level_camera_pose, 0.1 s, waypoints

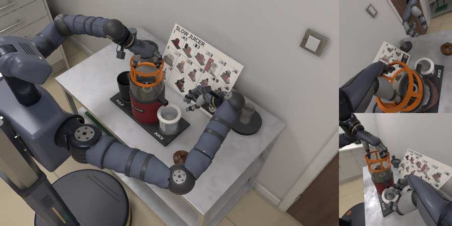R 80 952 750, -64 77 -2, -4 0 100, 26, tips 15 26 124, 24 67 126, 6 67 125, -10 40 66, -21 39 60. L -94 921 921, -3 100 8, -99 -2 -11, 93, tips 14 3 125, 21 -104 125, 4 -105 126, -13 -107 121, -27 -101 104. Base. Camera 1245, 1 80 60, 100 -1 0
R520738437436577498496500600026t500500500i500500500m500500500r500500500l500500500 L476730480497600508401498489093t500500500i500500500m500500500r500500500l500500500 B500500500

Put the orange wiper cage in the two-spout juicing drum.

R520738438436577498497500600026t499499500l500501499 L475733480503600508401504489096t505532486i500498500m499471488r495488495l499496498
